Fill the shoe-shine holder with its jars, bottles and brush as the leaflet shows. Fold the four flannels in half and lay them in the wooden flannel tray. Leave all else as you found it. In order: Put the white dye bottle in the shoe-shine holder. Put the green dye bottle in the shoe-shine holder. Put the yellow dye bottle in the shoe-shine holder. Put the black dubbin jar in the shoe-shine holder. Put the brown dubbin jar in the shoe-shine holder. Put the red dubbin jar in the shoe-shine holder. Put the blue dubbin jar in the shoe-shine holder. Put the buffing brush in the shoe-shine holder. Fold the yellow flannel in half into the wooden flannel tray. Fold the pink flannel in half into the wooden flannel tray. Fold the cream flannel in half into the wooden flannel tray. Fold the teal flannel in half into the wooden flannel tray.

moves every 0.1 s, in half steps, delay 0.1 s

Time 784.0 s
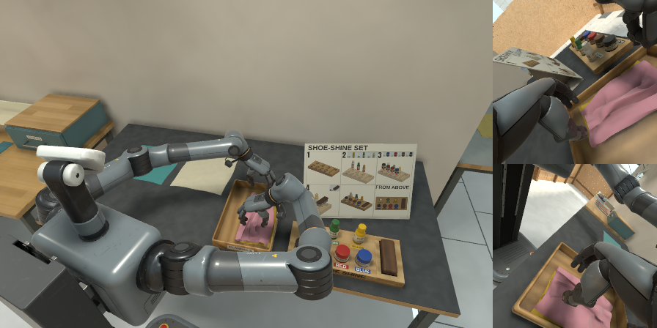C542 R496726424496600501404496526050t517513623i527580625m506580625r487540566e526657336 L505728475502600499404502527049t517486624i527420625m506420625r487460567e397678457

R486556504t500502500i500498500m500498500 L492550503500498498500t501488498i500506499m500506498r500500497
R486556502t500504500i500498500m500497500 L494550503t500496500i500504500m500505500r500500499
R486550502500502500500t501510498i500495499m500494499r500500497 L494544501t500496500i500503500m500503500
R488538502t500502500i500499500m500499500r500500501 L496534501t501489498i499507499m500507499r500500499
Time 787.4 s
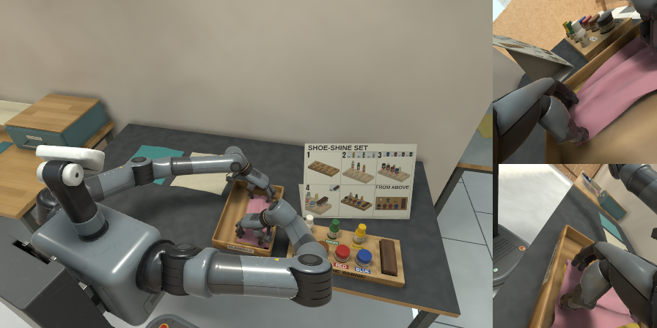C542 R493746422497600502413497549062t517506623i527585625m506585625r487540567e526662335 L505746475503600499403503524054t517490624i527420625m506418624r487460567e397687454

Rt502498500 Lt499500500
Lt500494500i500503500m500502500r500500499
Rt501499501 Lt500489499i500505499m500504499r500500497
Rt501500501 Lt500488499i500506499m500505499
Li500505499m500505499r500500497
Rt500501500i500499500m500499500 Lt500496500i500503500m500504500r500500497
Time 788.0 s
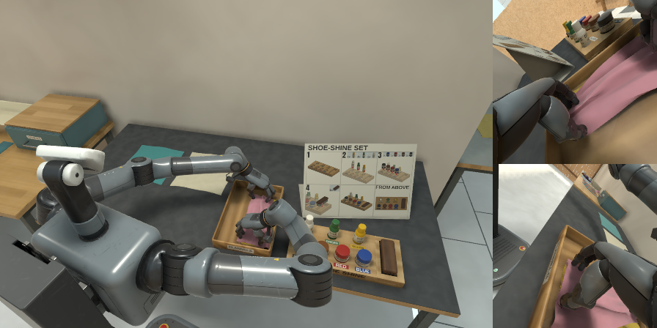C542 R493746422497600502413497549062t517506624i527585625m506585625r487540567e526662335 L505746475503600500403503524043t518481623i526424624m506421624r487459564e397687454

Rt500508500i500496500m500496499r500500498 Lt500499500r500500497
Rt500515499i499492500m500492499r500500497 Lm500501501r500500497
Rt501520498i499491499m500491498 Lt500501500i500501500r500499499
Rt501514498i499492499m500493499r500500497
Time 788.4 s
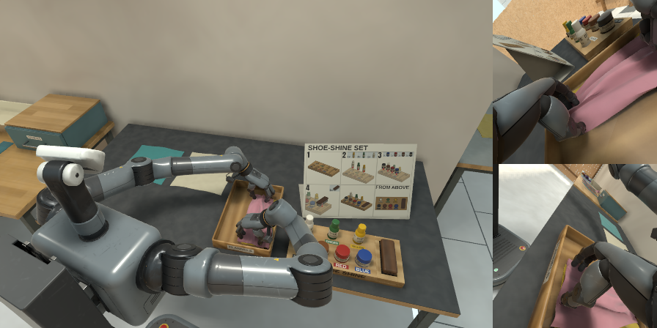C542 R493746422497600502413497549054t517511624i527581625m506581624r487540565e526662334 L505746475503600500403503524036t517478623i526426624m506425624r487459561e397687454

Ri500494500m500494500r500500497 Lr500500502
Rt500501500i500496500m500495500 Lt499501500
Rt500499501m500497501r500500497 Lr500501503
Rt499498501i500498500
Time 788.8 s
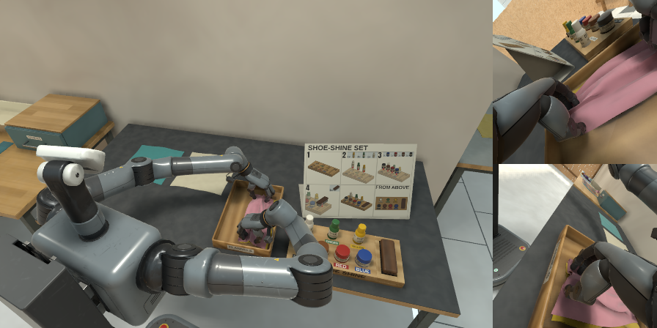C542 R493747422497600502413497549032t518524622i526573624m506573623r487540562e526662334 L505746475503600500403503524037t517479623i526427624m506425624r487459562e397687454

Rm500499500r500501498 Lt500501500r500500502
Rt499495501i500502501m500502501r500500501 Lt500503501i500498501m500498501
Rt500489501i501509501m500509501r500500504 Lt500507501i501494501m500495501r500500502
Rt500485500i501514500m500514500r500500506 Lt500510500i501491500m500492500r500500502
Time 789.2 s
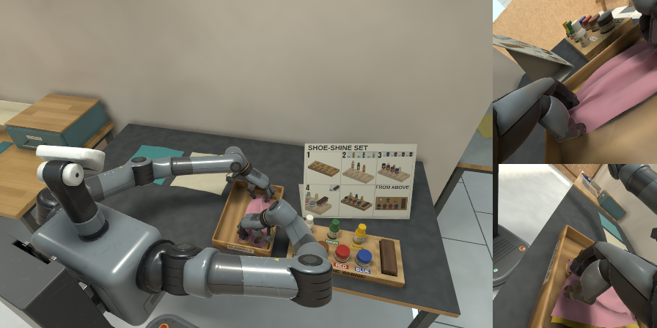C542 R493746422497600502413496549034t517522623i526573625m506572624r487541560e526662334 L505746475503600500403503524039t517481623i526426625m506424625r487459564e397687454

Rt500485500i501513500m500513500r500500506 Lt500509500i501492500r500500502
Rt500487500 Lt500508500m500494500
Rt500490500 Lt500504500m500496500
Lt500501500
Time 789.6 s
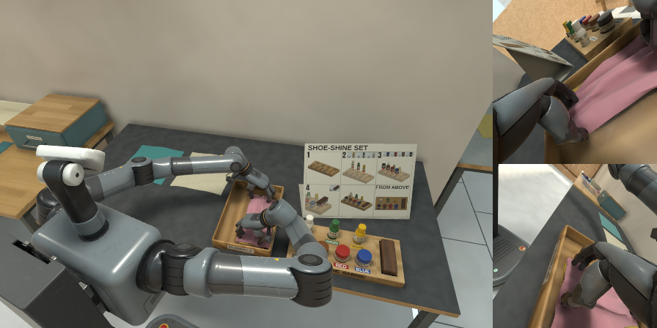C542 R493746422497600502413497549062t517508624i527586625m506586625r487540567e526662335 L505746475503600499403503524057t517490624i527417625m506416625r487459566e397687454

Rt500494500m500501500 L502500500t500501500i500498500m500497500
L504500499500498502500t500502500i500497500m500496500
Rt500496500i500502500m500502500 L506500499
R502504500 L506502499t500503500i500496500m500494500
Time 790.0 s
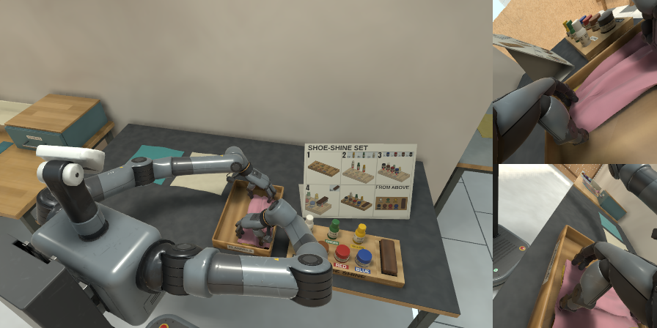C542 R493746422497600502413497549068t517503624i527587625m506587625r487540567e526662335 L505746475502600500403502524062t517492624i527415625m506413625r487459566e398687454

R504504499500498500500 L506500499m500496500
Rm500499500 Lt500503500i500496500m500496500
Rt501505501i500498500m500497500r500500499
Rt501512500i500495500m500494499r500500497 Lm500501500
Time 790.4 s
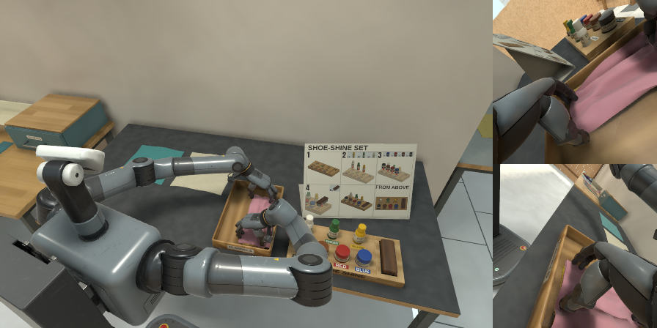C542 R493746422498600502412497548070t517502624i527588625m506588625r487540567e526662335 L506746474502600500403502523069t516495624i527412625m506408624r487459566e399687453

R502502500t501515500i500494500m500493499 Lm500502500
R500498500t500512500r500500497 L500496500
R498490500i500497500m500497500r500500498 L500490500t500501500i500499500
R498478500t500501500i500500499m500500501r500500499 L500478502
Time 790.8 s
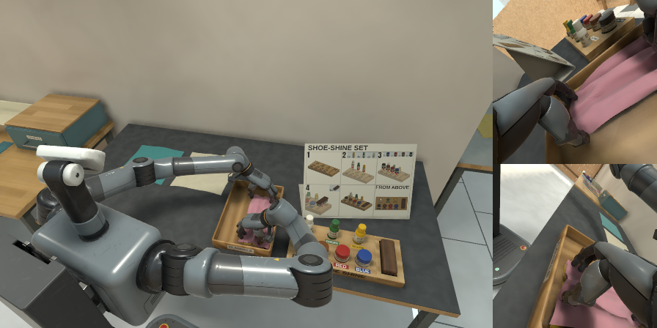C542 R494746422498600502412497548052t517514624i527583625m506581624r487541564e526662335 L506745474502600500403502524069t516496624i527411625m506410624r487459566e399687453

R498466500t500493500i500504500m500505501r500500502 L498466500e494480511
R487450506t500489500i501507500m500509501r500500504 L486450502e477474524
R476438514t500490500i501507500m500508500 L473438508
R471434519 L467434509
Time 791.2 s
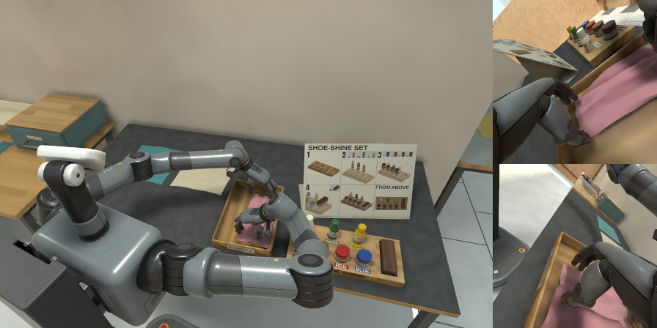C542 R492737423497600502412497548063t517508624i527587625m506587625r487540566e526659333 L504737475502600500403502524070t516496624i528410625m506410624r487459566e397683456

R471440519 L469440509
R480454513 L477454506
R487470508 L486470502
R494486503 L494486501
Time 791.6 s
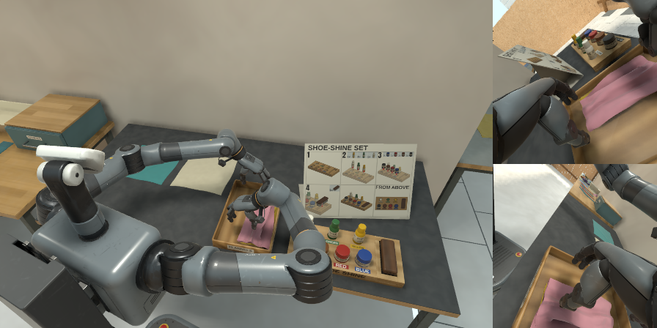C542 R487726426497600502412497548070t517504624i528590625m506590625r487541567e526656334 L498725476502600500403502523070t516496624i528410625m506410624r487459566e389679461

R498496500
hold
hold
R509524495500502500500i500497500m500498500 L511522494t500498500i500501500m500502500
R519548489t500506500i499494500m500495500 L525546490t500495500i500504500m500505500
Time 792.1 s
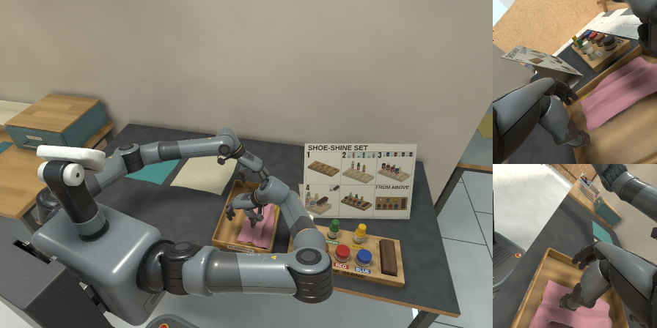C542 R486725426497600502412497548070t517504624i528590625m506590625r487541567e525656334 L498724477502600500403502523070t516496624i528410625m506410624r487459566e388678462

R522558484t500509500 L531560491m500505500
R522558484500502502500i499494500m500495500 L531560491t500496500i500504500m500504500
R522558484t500502500i500495500m500495500e500508502 L529558489i500501500m500501500
R520554487t500502500e502508500 L525554490500502500500t501489500i500505500m500505500r500500498
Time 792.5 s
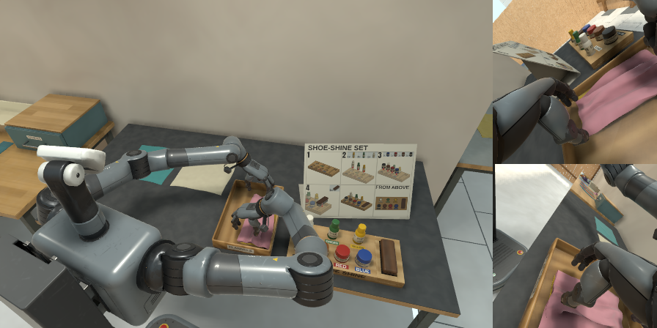C542 R491736423497600502413496549057t517511624i527584625m506585625r487541567e526659333 L504736475502600499403502524062t516492624i527414625m506415625r487459566e395683457

R511540492t500506499i500496500m500496499r500500499 L515540494t500499500i500500499m500501500r500501500
R504526497t500500499i500499500m500499500r500499500 L506526499t501492500i500504500m500505500r500500499
R500516500t500504500i500498500m500497500 L500516502t500504500i500499500m500498500r500500501
R498510500t500498500i500501500m500500501 L498510500
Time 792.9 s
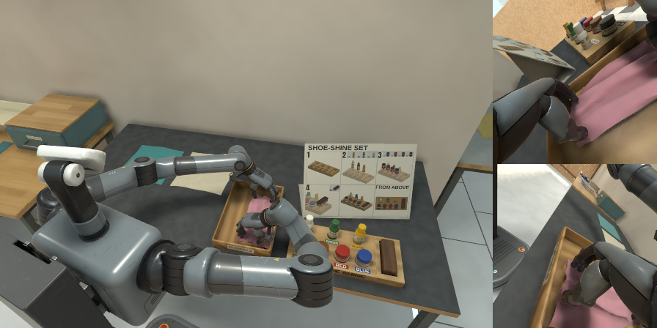C542 R493745422496600502413496549049t517515623i527579625m506580624r487540566e526661334 L508745473501600499403501525054t517487624i527416624m506417625r487460566e401686452

Lt500505500i500499500
R500504498500502500500t500497500i500503500m500503500r500501500 L500504500t500505500i500499500
R502504498500504500500t500496500i500503500 L502504502500498500500t500505500m500499500
R503504495500506500500 Lt500506500i500498500m500498500
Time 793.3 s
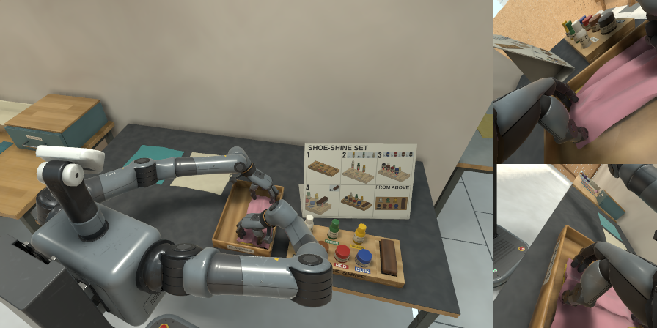C542 R493746422497600502413496550051t517513623i527580625m506580625r487540567e526661334 L507746473502600499403502524057t517489624i527416625m506416624r487460566e401686451

R503504495500506500500t500494500i500503500m500503500 L503504504500498500500t499506500
R503502495500506500500i500502500m500502500 L503504504500496500500t499506500i500497500m500497500
R503504495498506500500t501492500i500504500m500504500 L503502504
R503504495498506500500i500502500m500502500 L501504504500498500500t499505499i500497500
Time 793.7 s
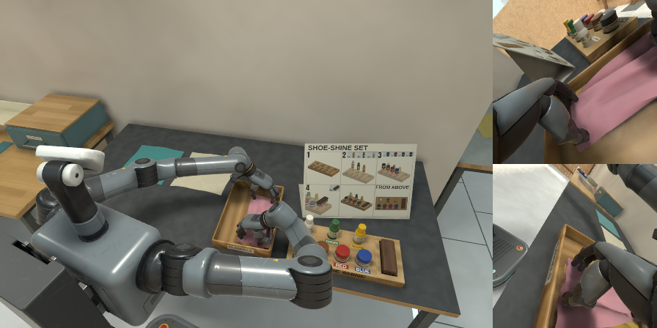C542 R494746421497600502416497553057t516510623i527584625m506584625r487541567e526661333 L508746474502600499403502522062t517493624i527415625m506414624r487460566e402686451

R503502495500506500500t502491500i500504500m500504500 L501504504500498500500i500497500
R503502495i500501500m500502500 L501502504i500497499
Rt502492500i500502500m500503500 L503502504500498500500i500497500
R502502498t502493500i500502500m500502500 Li500496500m500498500
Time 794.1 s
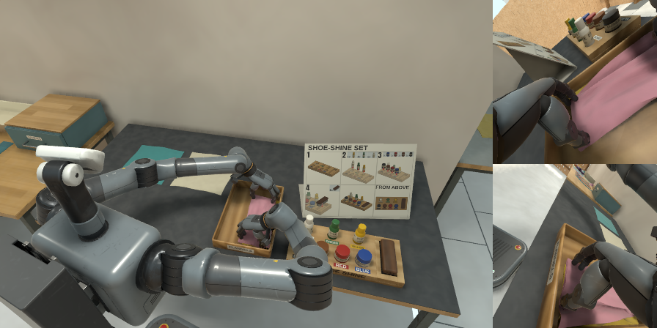C542 R494746420498600502417497556066t516505623i527587625m506587625r487541567e526660332 L508746474502600499402502521068t517497623i527413625m506413624r487460566e402686451

R502496498m500502500 L500496502m500499500
R500490498t502496500 L500488502t500500501m500499500
R500478500t501499500i500499500m500499500 L500478500t500498501
R500464500500502500500t499507501i500496501m500497500r500500499 L498464500i500501500e490480514
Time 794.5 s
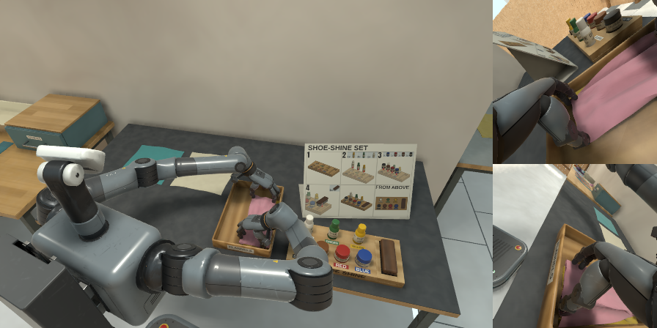C542 R494746420498600502417497556074t518499624i527589625m506589625r487541567e525659331 L508745474502600499402502521071t516498623i528410625m506412624r487460566e402686451

R496448501t499516500i499493500m500493499r500500497 L486448502i500502500e476474526
R492436499t500522500i499491500m500491499 L475436506e461472532
R492432501t500499499i500504499m500503500r500500501 L469434509
R494438501i501507500 L471436509t500499500
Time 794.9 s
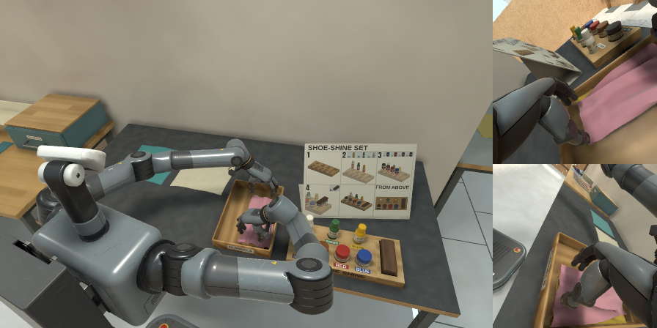C542 R494735420498600502418497557054t517512624i527582625m506583624r487541565e524655328 L506735475502600500402502521068t516496624i527411625m506412624r487460566e397681456

R496452503 L479450505
R498468500m500503500 L486468502
R498484500 L494484501
R500494500
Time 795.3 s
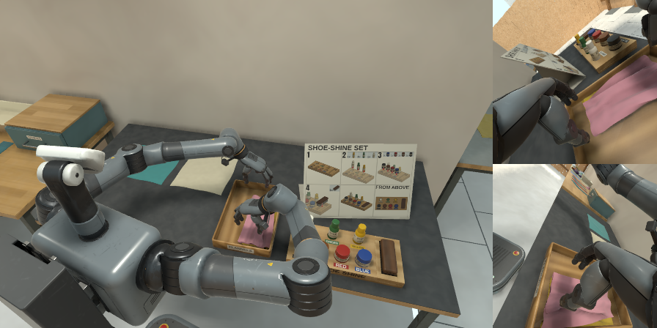C542 R493725420498600502418497557068t517504623i527589625m506589624r487541567e522652326 L501724476502600500402502521068t517495624i527411625m506412624r487460566e391677461

hold
hold
R500516500500494502500 L505518493500494500500
R502534498503488504500 L510536488500486500500
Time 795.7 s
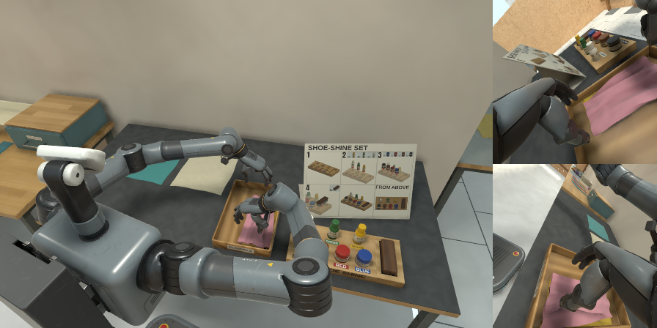C542 R493724420498600502418497557069t517504623i527589625m506589624r487541567e522651326 L501723476502600499402502520068t517495624i527411625m506412624r487460566e391677461

R504552497503482508500 L514554484500478502500
R506560497503478508500 L518562483500474502500
R503560495503478508500 L517562481500474502500
R503552495503482506500 L516556483500476502500e510518488
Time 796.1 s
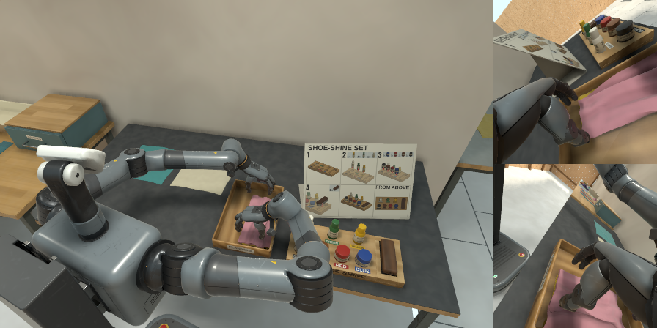C542 R493735420492600503411491544069t517504623i527589625m506589624r487541567e525656330 L504735473501600500400501504068t517495624i527411625m506412624r487460566e392681459

R501540496503486504500 L512544486500482500500e509512491
R502528498503490504500 L509530491500488500500
R500516500 L503516495
R500504500500498500500 L500506498502498500500
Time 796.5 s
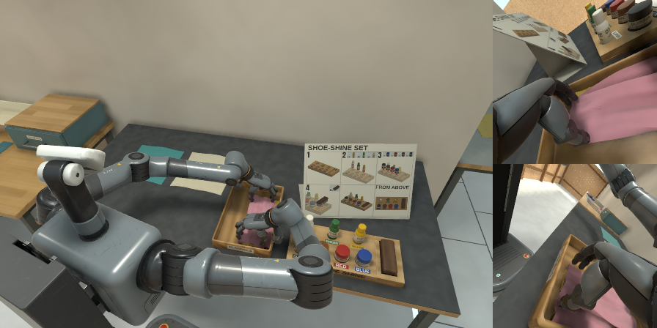C542 R494743419488599504407487536069t517504623i527589625m506589624r487541567e526662333 L507744470500600499400500492068t517495624i527411625m506412624r487460566e394685457

hold
hold
hold
hold
R500504500 L500504500
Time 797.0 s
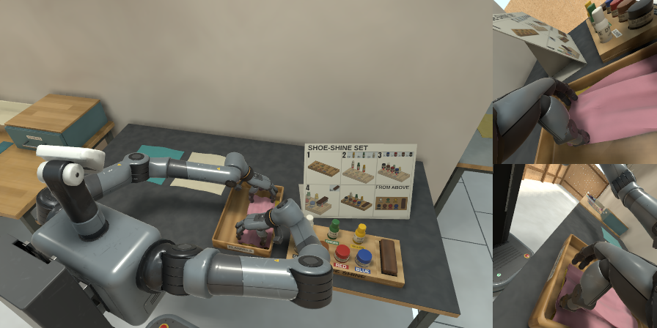C542 R494743419488599504407488535069t517504623i527589625m506589624r487541567e526662334 L507744470500600500400500491068t517495624i527411625m506412624r487460566e394685457

R500510500 L500508500
R498512500 L500510500
R500510500 L500510500
R500506500
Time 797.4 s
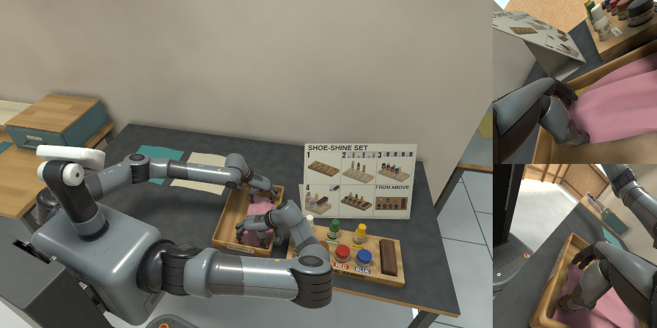C542 R494745419488599504407488535069t517504623i527589625m506589624r487541567e526663334 L507746470500600500400500491068t517495624i527411625m506412624r487460566e394686457

L498506500
R500504500500506500500 Li500501500
R502504498500514500500 L500504502
R501504496500518502500t499500501
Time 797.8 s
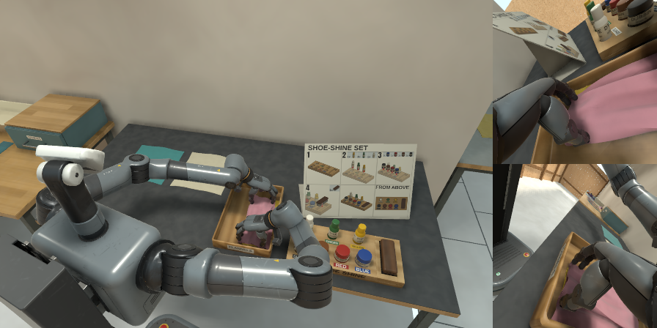C542 R494745419489599504408488538069t517504623i527589625m506589624r487541567e526663334 L507746470501600500400501491068t517495624i527411625m506411624r487460566e394686457

R502504498500518502500t500500501 L500504502
R502504498500516500500
R501504496500516500500t502499500 L501504504
R501504496500516502500
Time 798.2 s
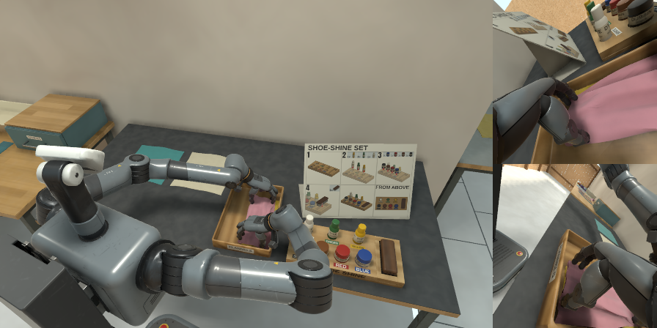C542 R494745419490599506414489549067t515505624i527589625m506589624r487541567e525661331 L507746471501600500400501491067t517495624i527411625m506412624r487460566e394686457

R503504495500516502500 Li500501501m500499501
R502502498500512502500t503498500
L499504504
R500496500t502498500 L499498504i500501500
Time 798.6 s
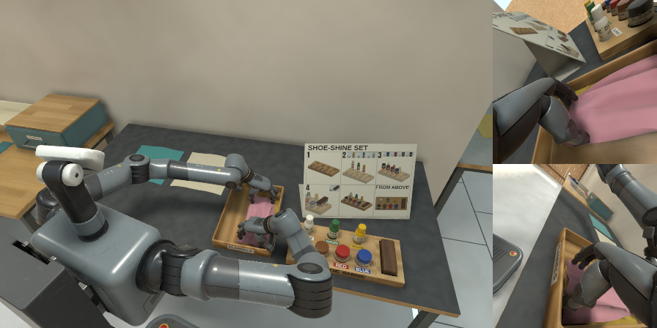C542 R494745418490599507418488557068t517504624i527589625m506589624r487541567e525659328 L507746471501600500400501491067t517495624i527412625m506411625r487460566e394686457

R502486500 L501490504t500498500i500500499m500502500
R500474500t499500500 L501478504t501493500i500502500m500504499r500500498
R498462500 L496464501t501488500i500503500m500507499r500500497
R496446501 L484446502t500502500i500499500m500498500r500500501
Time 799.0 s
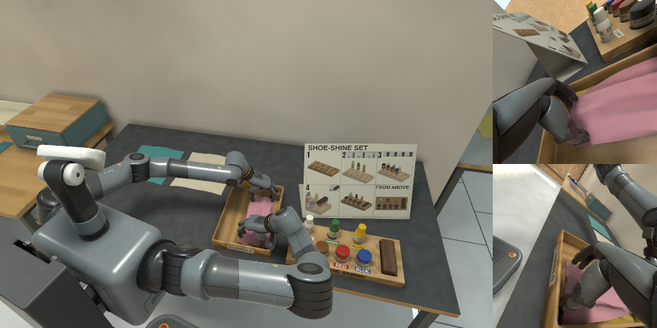C542 R494742418490599507419488557069t518503624i527589625m506589624r487541567e524658327 L507742471500600500400500491062t517492624i527413625m506414625r487460565e394685457

R494436501 L475436506
R492434501 L471432509
R494438503 L473438506
R496452501 L479450505e478472516
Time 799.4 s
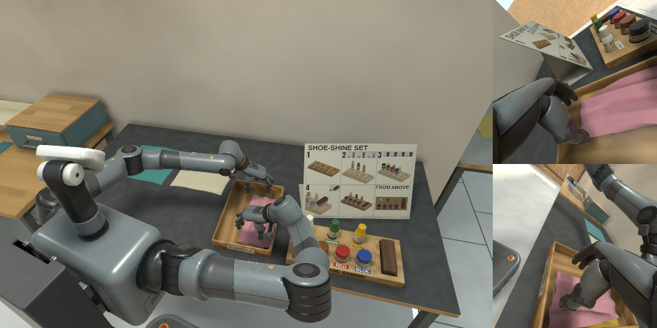C542 R493728418490599507419488557069t517504624i527589625m506589624r487541567e522653324 L502729472501600501400501491067t517494624i527412625m506411625r487460567e389680461

R498468500 L486466504
R498484500 L494484503
L498496500
hold
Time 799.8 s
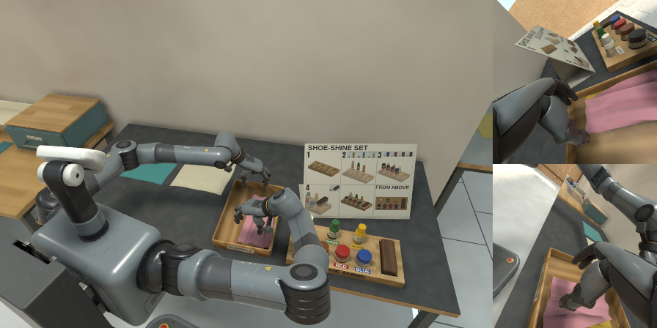C542 R493722419490599507419488557069t517504624i527589625m506589624r487541567e521650322 L499723473500600500400500491067t517495624i527412625m506411625r487460567e385676463

hold
R500500500 B500500501
B500500506
B500500515
B500500528
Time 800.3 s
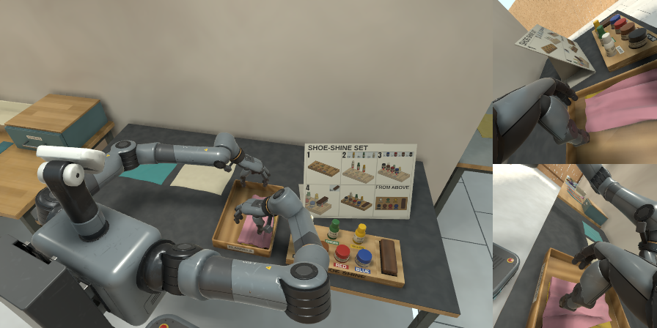C542 R492722419490599507418487556069t517504624i527589625m506589624r487541567e521650322 L498723474500600500400500490067t517495624i527412625m506411625r487460567e385676463

L497500505 B500500539
R496500502 B500500549
L496500502 B500500557
L498500500 B500500564
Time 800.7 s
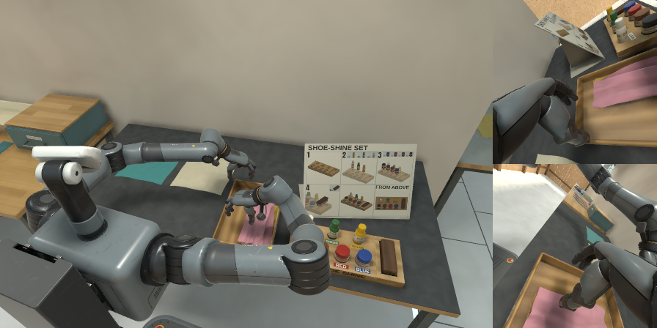C542 R483722431489599506412487546069t517504624i527589625m506589624r487541567e523650336 L482723486500600500402500478067t517495624i527412625m506411625r487460567e373676462

B500500570
R498498502 B500500575
B500500578
L498500500500498500500 B500500580
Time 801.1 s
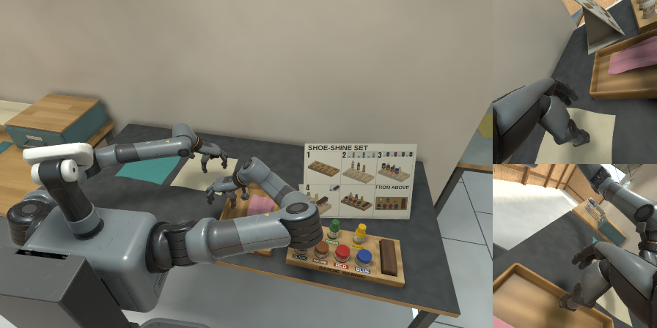C542 R464722448488599503404487526069t517504624i527589625m506589624r487541567e524651362 L452723501500600500409500458067t517495624i527412625m506411625r487460567e351676455

B500500581
L498498499500500500500 B500500578
B500500575
B500500570
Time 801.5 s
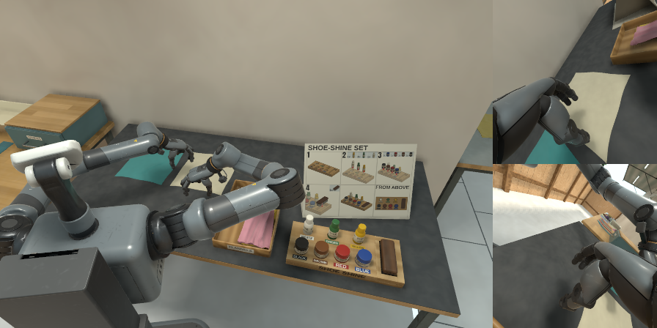C542 R440722461488599500401488503069t517504624i527589625m506589624r487541567e518651393 L415723510500600500422500437067t517495624i527412625m506411625r487460567e328676441

R501500498 L501500498 B500500564
B500500556
L503500499 B500500548
B500500538
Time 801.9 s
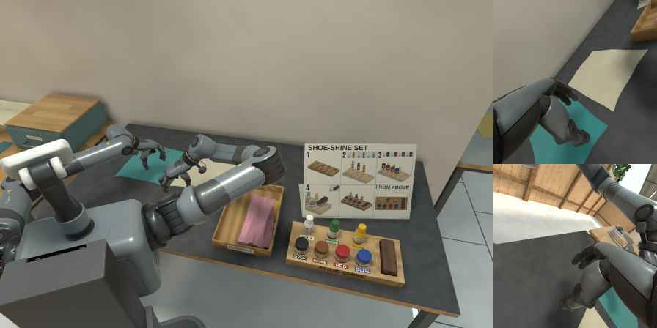C542 R419722467488599498402488484069t517504624i527589625m506589624r487541567e508651415 L385723511500600500435500424067t517495624i527412625m506411625r487460567e312676426

R503500500 L503500500 B500500528
B500500517
R503500500 L506498499 B501500506
R503500500 B510500500
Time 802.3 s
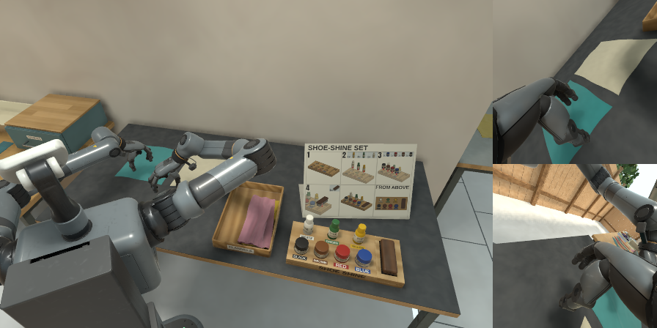C542 R410722469488599497404488477069t517504624i527589625m506589624r487541567e502650425 L374723510500600500441500419067t517495624i527412625m506411625r487460567e305676418

B525500498
B540500499
B550500499
B555500499
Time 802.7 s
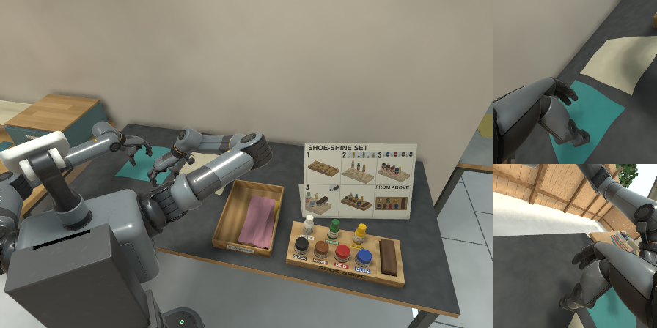C542 R407722480488599497403487477069t517504624i527589625m506589624r487541567e498650434 L370722521500600501441500419067t517495624i527412625m506411625r487460567e302676427

B553500499
B545500500
B532500500
B516500500
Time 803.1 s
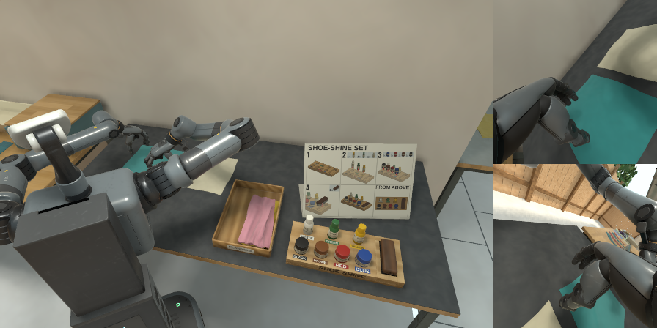C542 R399723501488599497403488477069t517504624i527589625m506589624r487541567e490650454 L362723542500600500441500420067t517495624i527412625m506411625r487460567e294676448

B504500496
B499500488
L502496494 B499500477
R502500501 L502502501 B500500466
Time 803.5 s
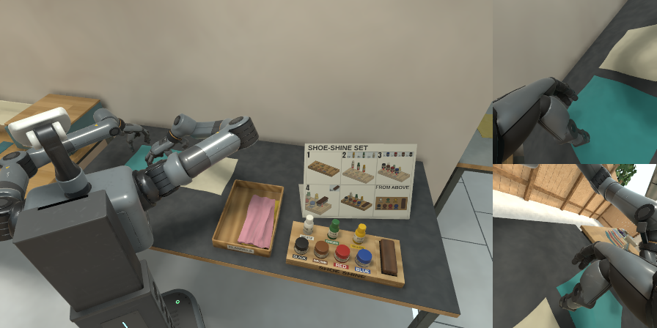C542 R400722501488599497403488479069t517504624i527589625m506589624r487541567e490650457 L365722543500600500439500421067t517495624i527412625m506411625r487460567e294676453

R502502504 B500500457
L503502502500502500500 B500500449
B500500440
R502498497 L502496497 B500500433
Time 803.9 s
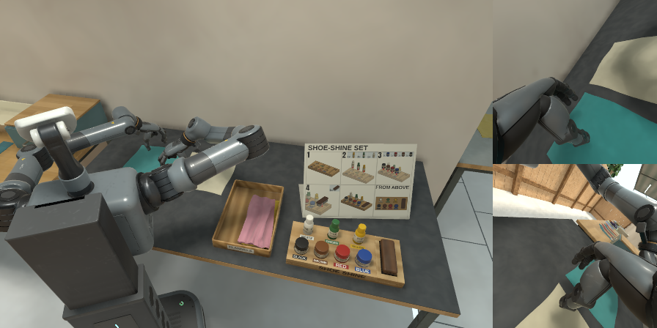C542 R416722498488599499401488492069t517504624i527589625m506589624r487541567e497650443 L387723545500600500428500430067t517495624i527412625m506411625r487460567e303676463

B500500428
L502500501 B500500424
R501500498 B500500420
B500500418
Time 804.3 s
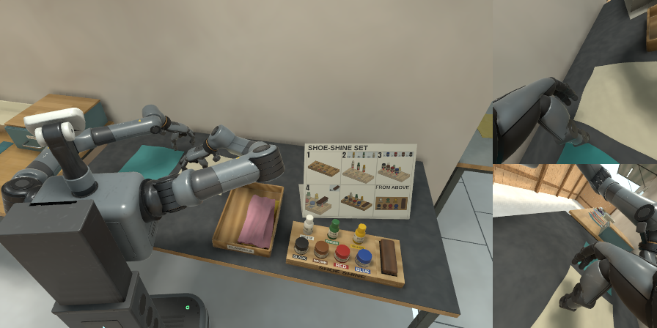C542 R440722488488599502402488514069t517504624i527589625m506589624r487541567e507650418 L421723540500600500415500447067t517495624i527412625m506411625r487460567e321676478

B500500418
B500500420
B500500423
B500500427
